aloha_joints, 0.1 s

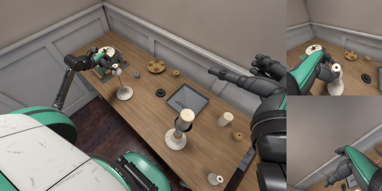R joints 55 31 -14 140 40 -95 117, 437 -89 577, 49 83 -24, 84 -53 -10, 96, tips 15 -12 123, 21 106 124, 4 106 125, -13 107 122, -28 104 102. L joints -10 36 35 129 43 -78 56, 433 414 281, 41 -40 -82, -71 -71 -1, 11, tips 17 -29 124, 16 -64 125, 6 -45 63, -10 -43 56, -22 -42 51. Torso joints 329. Base. Camera 164 -77 794, 36 40 -84, 64 -76 -8
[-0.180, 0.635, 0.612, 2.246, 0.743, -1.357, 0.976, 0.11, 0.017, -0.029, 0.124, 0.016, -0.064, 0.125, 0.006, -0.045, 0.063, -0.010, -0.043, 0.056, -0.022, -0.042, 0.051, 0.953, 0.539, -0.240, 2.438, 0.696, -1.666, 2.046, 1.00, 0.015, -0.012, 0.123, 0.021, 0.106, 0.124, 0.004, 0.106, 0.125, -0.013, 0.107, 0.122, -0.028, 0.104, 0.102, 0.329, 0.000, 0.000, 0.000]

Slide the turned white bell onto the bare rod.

[-0.186, 0.627, 0.608, 2.243, 0.736, -1.346, 0.971, 0.00, 0.018, -0.052, 0.116, 0.019, -0.043, 0.118, 0.006, -0.045, 0.063, -0.010, -0.043, 0.055, -0.021, -0.042, 0.051, 0.953, 0.539, -0.240, 2.438, 0.696, -1.666, 2.046, 1.00, 0.015, -0.012, 0.123, 0.021, 0.106, 0.124, 0.004, 0.106, 0.125, -0.013, 0.107, 0.122, -0.028, 0.104, 0.102, 0.329, 0.000, 0.000, 0.000]
